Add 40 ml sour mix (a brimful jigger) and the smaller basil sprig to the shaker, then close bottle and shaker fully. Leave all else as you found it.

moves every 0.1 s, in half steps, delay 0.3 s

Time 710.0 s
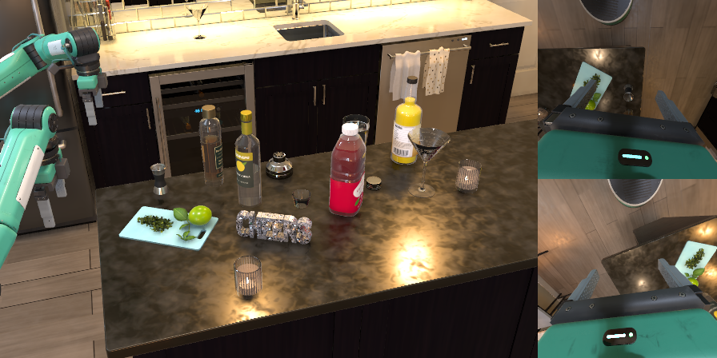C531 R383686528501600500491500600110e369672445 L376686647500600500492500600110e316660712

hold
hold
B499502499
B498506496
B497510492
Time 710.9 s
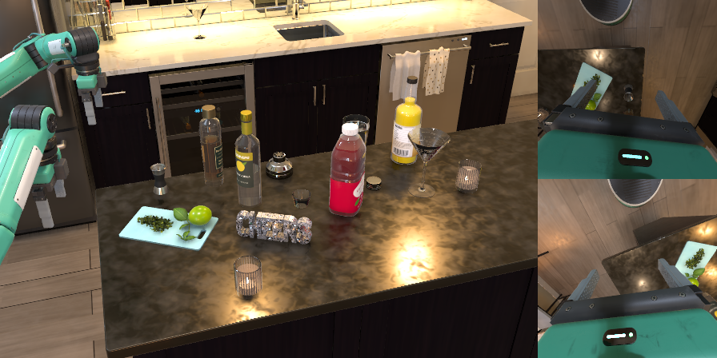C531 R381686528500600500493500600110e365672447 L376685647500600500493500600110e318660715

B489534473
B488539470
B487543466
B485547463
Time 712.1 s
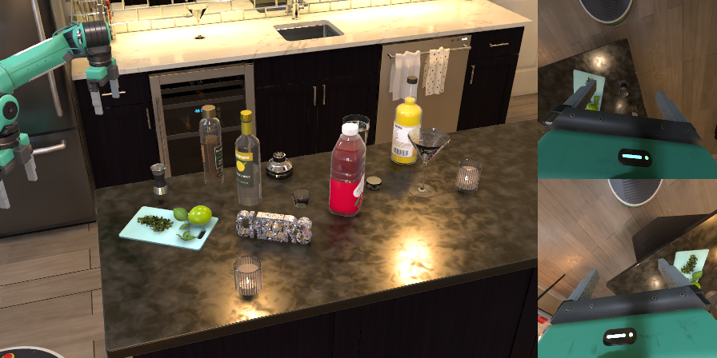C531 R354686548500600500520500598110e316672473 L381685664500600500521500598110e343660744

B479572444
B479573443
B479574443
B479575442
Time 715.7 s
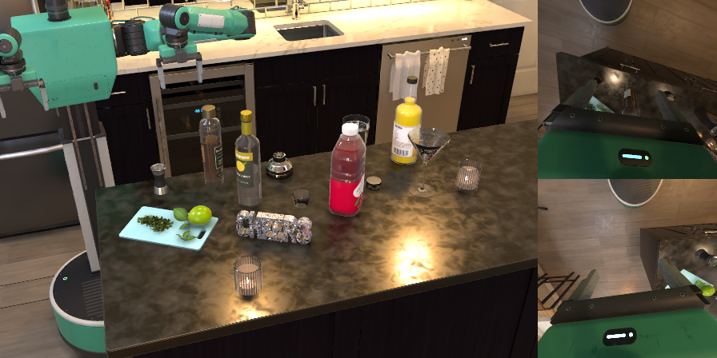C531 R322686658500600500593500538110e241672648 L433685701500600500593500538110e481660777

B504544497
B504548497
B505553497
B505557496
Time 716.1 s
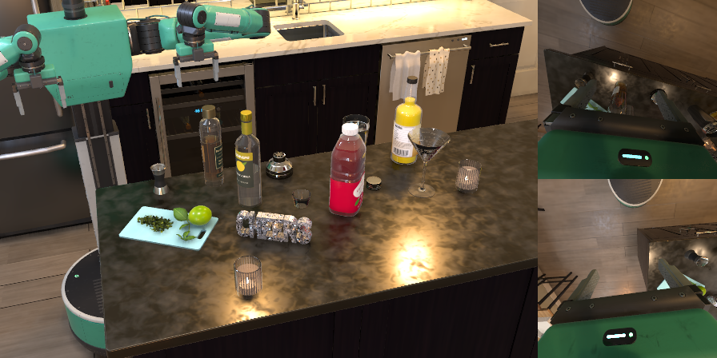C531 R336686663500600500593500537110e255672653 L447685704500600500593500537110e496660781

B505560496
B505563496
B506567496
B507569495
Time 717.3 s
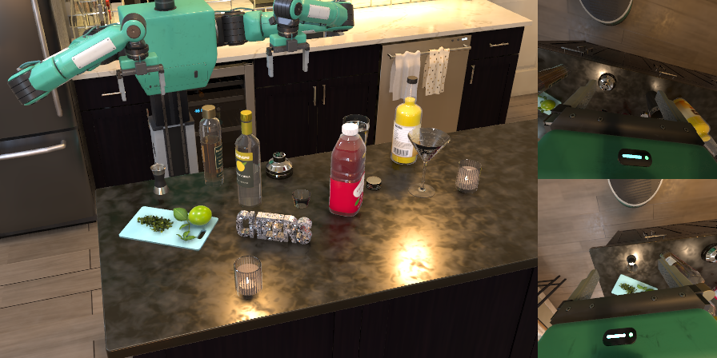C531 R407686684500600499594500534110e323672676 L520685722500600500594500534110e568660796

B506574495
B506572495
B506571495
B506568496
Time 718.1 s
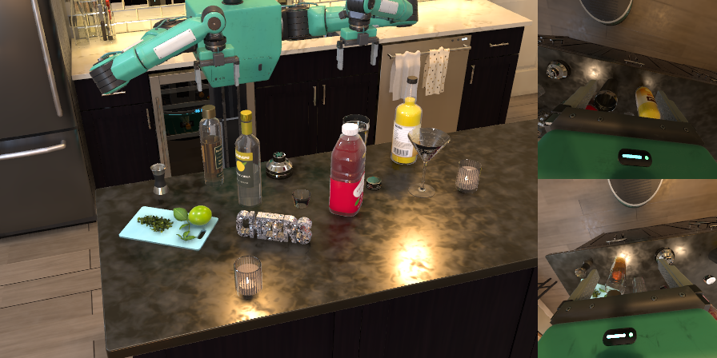C531 R467686700500600499595500531110e386672695 L581685734500600500595500531110e634660807

B505551497
B504547497
B504543497
B503538497
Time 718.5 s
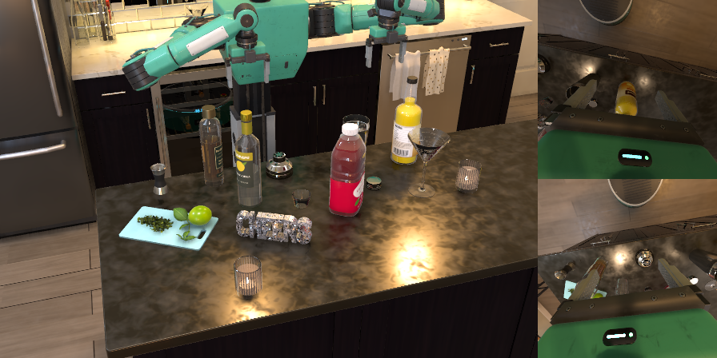C531 R490686705500600500595500530110e407672702 L604685738500600500596500530110e657660810

B503533498
B502528498
B502522499
B501517499
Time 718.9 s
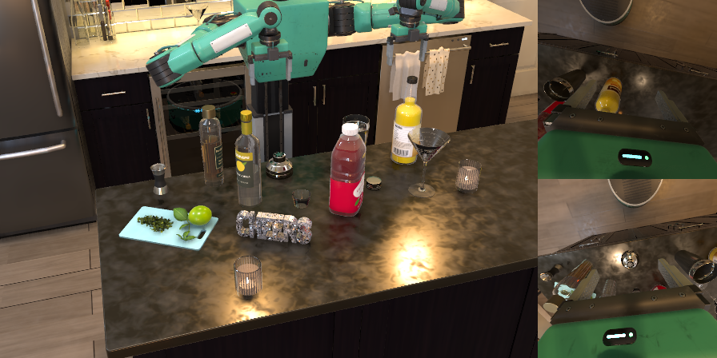C531 R505686709500600499596500529110e422672706 L620685741500600500596500529110e673660813

B501511499
B501506499
hold
hold
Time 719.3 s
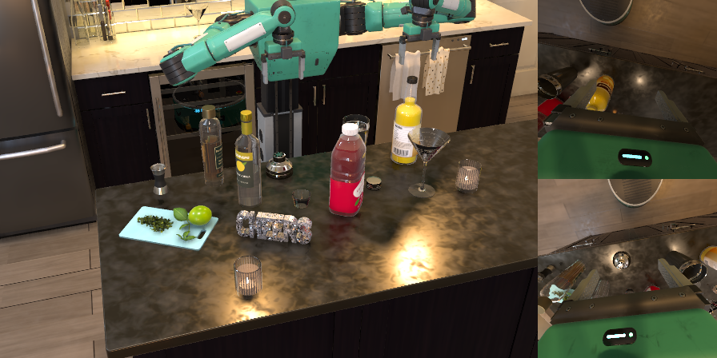C531 R514686711500600499596500529110e429672708 L628685742500600500596500529110e680660814

hold
hold
hold
L499506501503494509500
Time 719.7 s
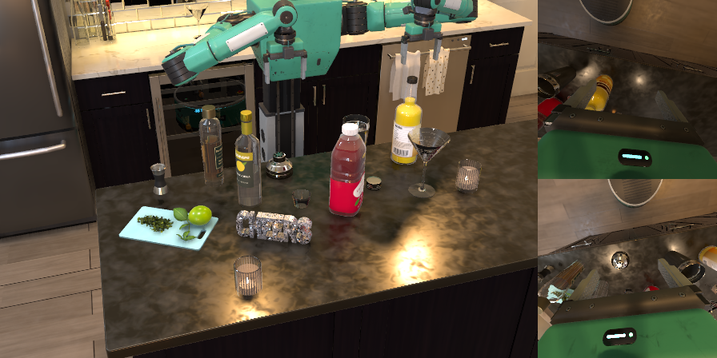C531 R514686711500600500596500529110e430672708 L628685742500600500596500528110e681660813

L497514500505484520500
L497526497506472536500
L499536496508462550500
L502544493512458557500
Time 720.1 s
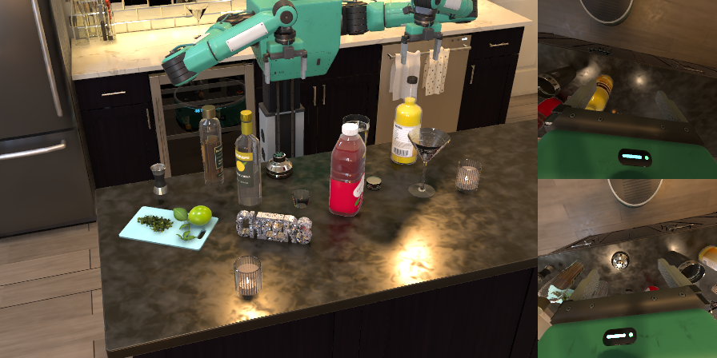C531 R514686711500600499596500529110e430672708 L628686742498600501595502530110e681661814

L505544487512456560500
L505542485512454560500
L506538483512454557500
L506536483512454557500
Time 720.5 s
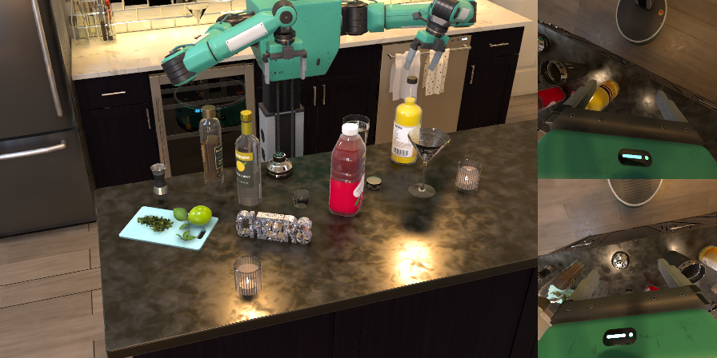C531 R514686711500600499596500529110e430672708 L629694740460592503577531556110e684670824

L506538480514454558500
L505538476514452558500
L502538473515452557500
L500538470517452556500e499516523
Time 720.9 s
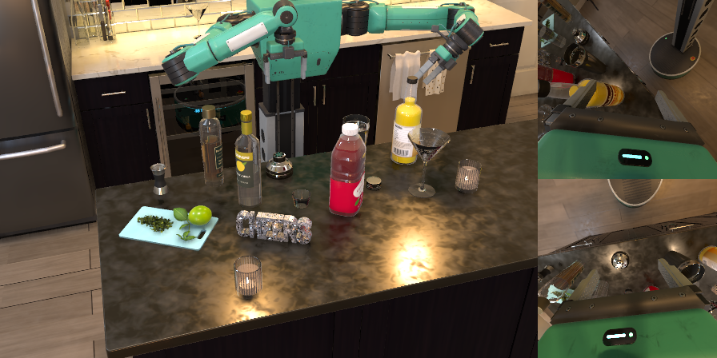C531 R514686711500600500596500529110e430672708 L630703736427567491535549580110e685677835

L498538469517454556500
L497538465518454554500
L496542463519454556500
L494540462521454554500
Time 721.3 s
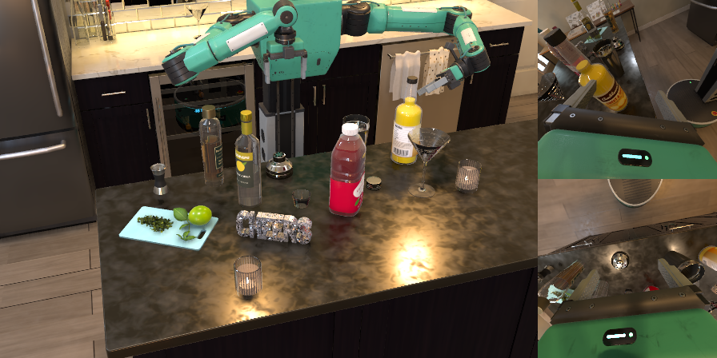C531 R514686711500600499596500529110e430672708 L632711730412535469486543589110e685681841

L494538464521456549500
L494528473519464537500
L493518484512476524500
L495508494505488511500
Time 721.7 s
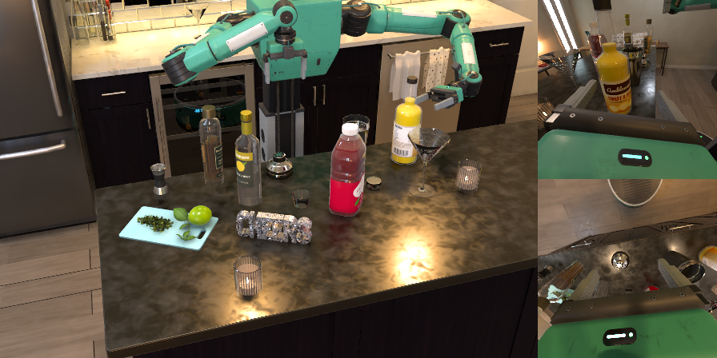C531 R514686711500600500596500529110e430672708 L632720722418508443445516582110e684687842

hold
hold
hold
hold
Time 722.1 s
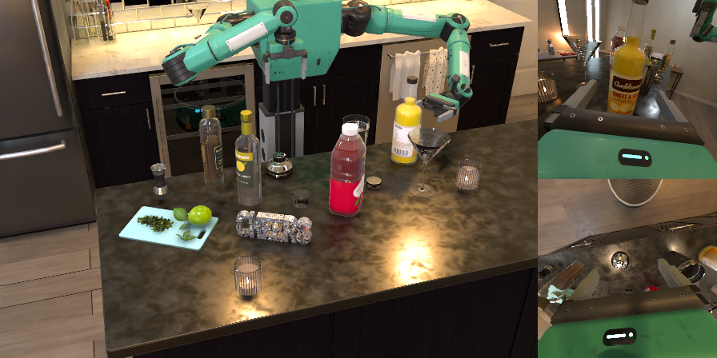C531 R514686711500600499596500529110e430672708 L631724719427501432432500573110e684689842

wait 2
L496496498
L496496498499500501500
hold
L497498503
hold
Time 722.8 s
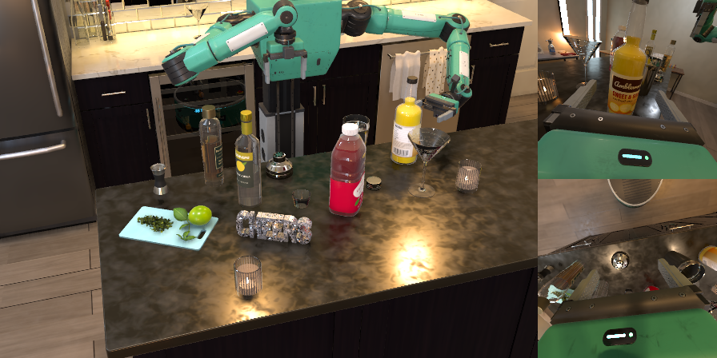C531 R514686711500600499596500529110e430672708 L631724718427500432432500573110e684689842

L496498501
L486498491
L472500479
L457500463
L444500451
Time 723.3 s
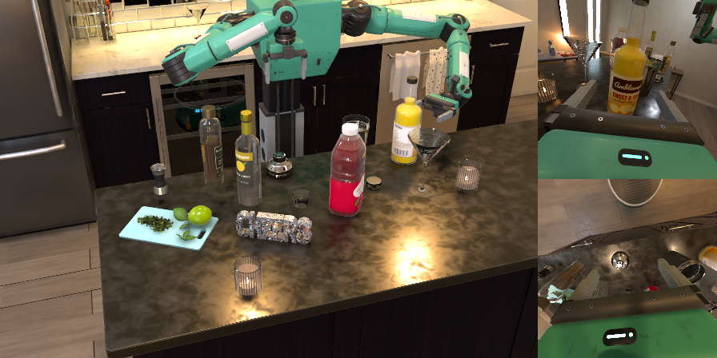C531 R514686711500600499596500529110e430672708 L631724718427500432432500573110e684689842

L441498448e495518439
L445498453e494516440
L449498457e492518447
L453498462501500499500e489522450
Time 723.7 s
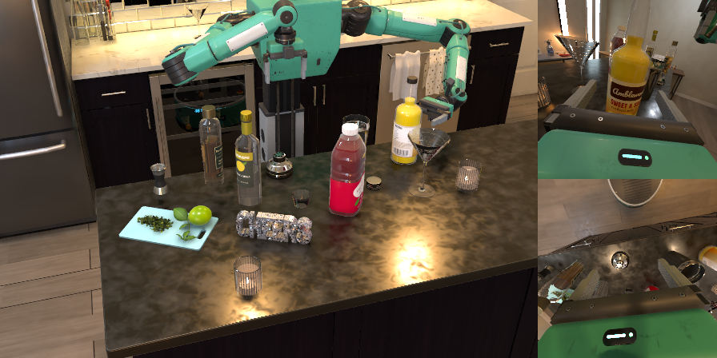C531 R514686711500600499596500529110e430672708 L623724711427500432432500573110e683693835

L464496470e490518460
L475498482500500500460e493510469
L488498493500500500460e496504484
L496498498499500499460e497504491
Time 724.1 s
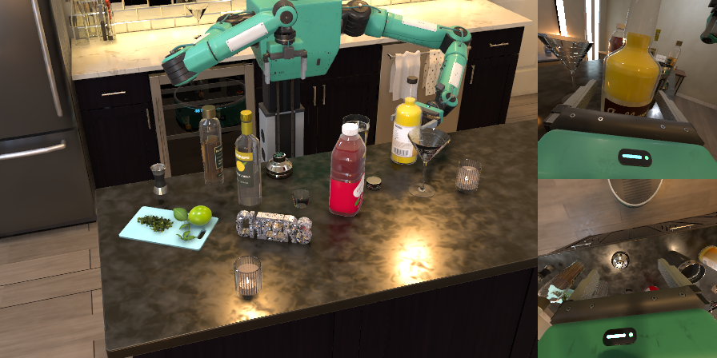C531 R514686711500600499596500529110e430672708 L613724701427500432432500573110e681697824

L498498504499500499490e499502496
L499498501499500499490
L499498501500500500490
L499498501500500500490
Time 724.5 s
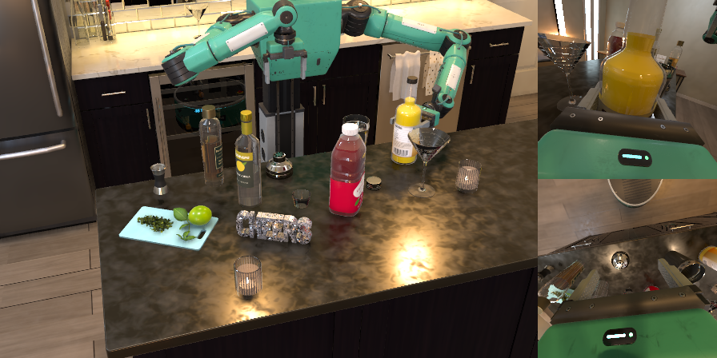C531 R514686711500600499596500529110e430672708 L610724698426500432432500574080e681698821

hold
hold
hold
hold
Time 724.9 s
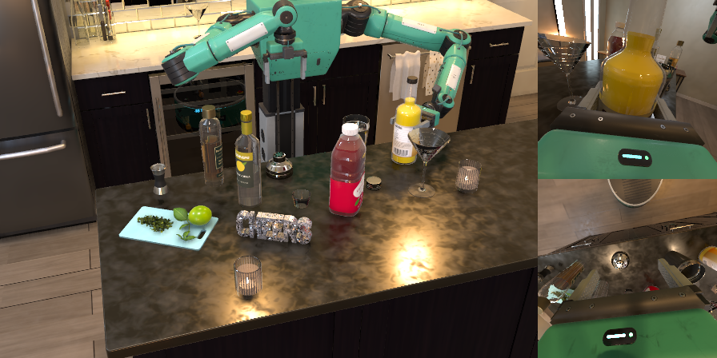C531 R514686711500600499596500529110e430672708 L610724698426500432432500574081e681698821

hold
hold
L500500503
hold
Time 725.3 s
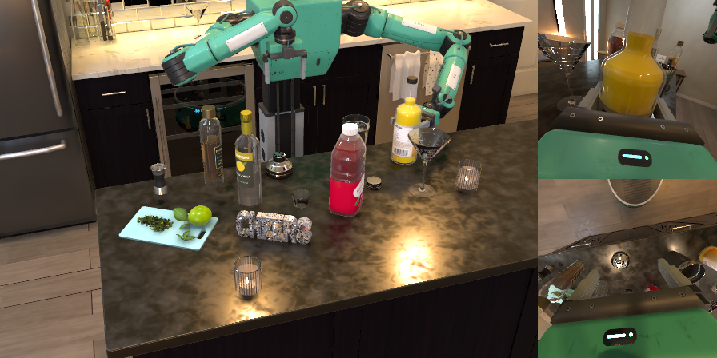C531 R514686711500600499596500529110e430672708 L610724698426500432432500574081e681698821

hold
R511496503502516496500e494478503 L500488503
R527492505503536492493e493446507 L500474503
R546484509505564487500e494414511 L496444504
R559478510508586485488e508418509 L484424509
R568472508509600483500e527444499 L452436528
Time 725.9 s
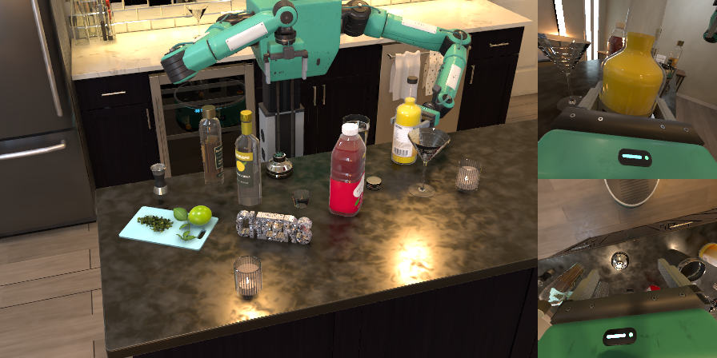C531 R517686711503600501598497517109e429667708 L610723698427501432432499573081e681697821

R568472502512602486495e540464493 L426472544
R567472498512602489500e547468492 L432494544
R567470495512604492494e553462495 L458504534
R565468494511604495500e555456498 L482500519
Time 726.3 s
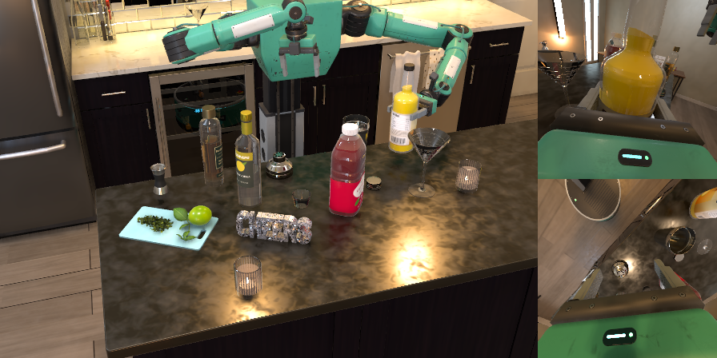C531 R531681712513599502587489452092e434653709 L602713703427501432432500573081e682694823

R564466495511604498495
R561466498510604499500
R560466496510604499494
R557464496509604497500
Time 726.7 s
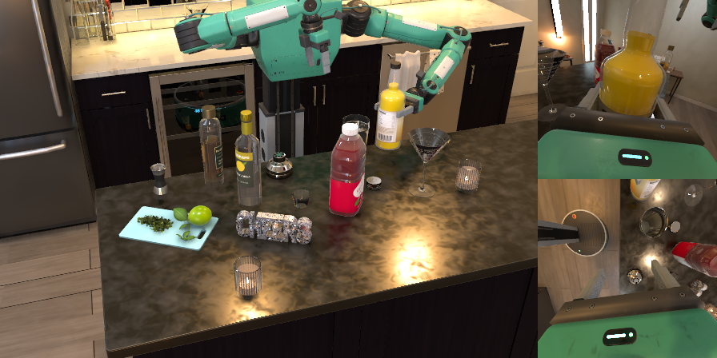C531 R545675710517599498530493405081e445644708 L597715707427500432432499573081e682696825

R555464495508604500494e567446516
R557464496508604500500e571446521
R558466501507604499495e574450524
R558470501507604499500e574456527
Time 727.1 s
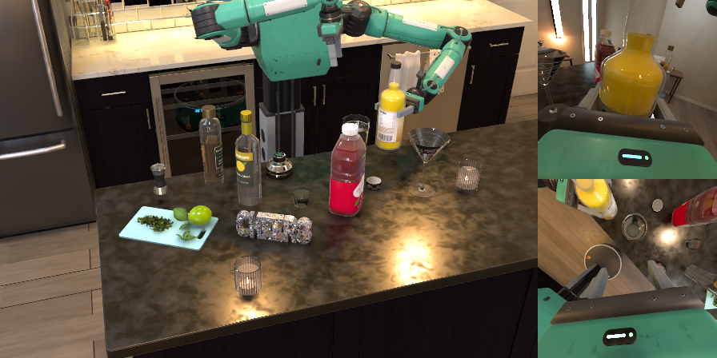C531 R557669709515599494465499406068e455636710 L597715707426500432432500574080e682696825

R558472501509604497497e577460529
R558476503509604497500
R559480505507602499500
R561486506507602499500
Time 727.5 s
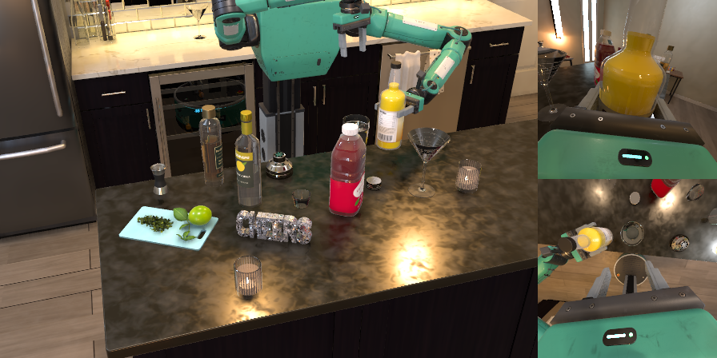C531 R571662708508599491407505465061e474623717 L597715707426500432432500574080e682696825

R562492508507604499500
R563500512509604497500
R565508514509604497500
R566518515508604500500
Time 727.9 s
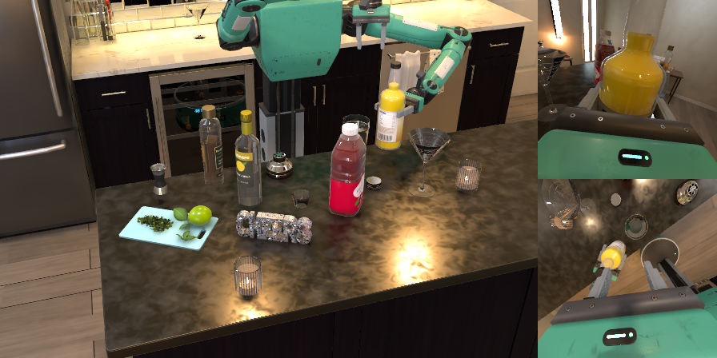C531 R585659709503600493408505538061e491617724 L597715707426500432432500574080e682696825

R563524515507598502500
R550522516506576500500
R531516512503552500500
R512506507501526499500
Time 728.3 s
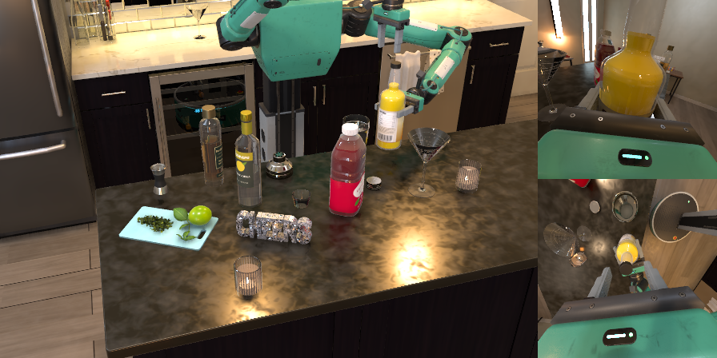C531 R600663711500600499458501591061e508619731 L597715707426500432432500574080e682696825

hold
hold
hold
hold
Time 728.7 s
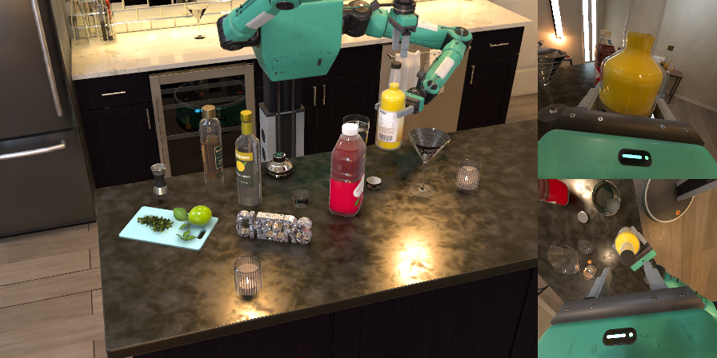C531 R605665712500600500481500598061e513620733 L597715707426500432432500574080e682696825

hold
hold
R493498504
R491496505 L493492504
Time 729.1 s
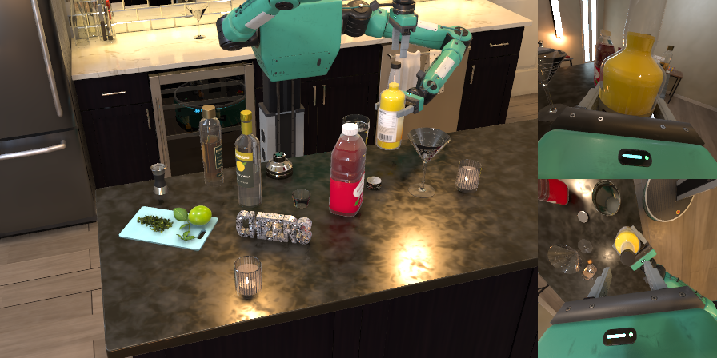C531 R605665712500600500480500598061e513620733 L597715707426500432432500574080e682696825

R490494507
hold
L496494504
hold
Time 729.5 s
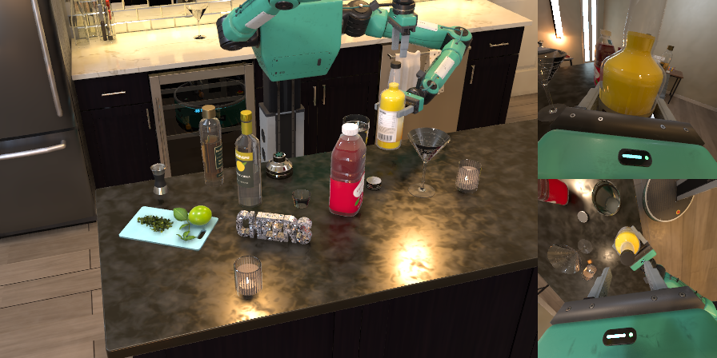C531 R605665712500600500480500598061e513620733 L597714707426500432432500574080e682696825

hold
R493508504
R490518504
R489530502
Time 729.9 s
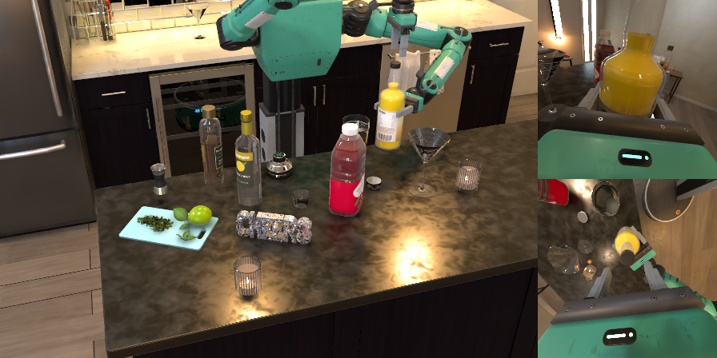C531 R604665713500600500480500598061e513620733 L597715707426500432432500574080e682696825

R490538501
R491540503
R496534504
R496522504
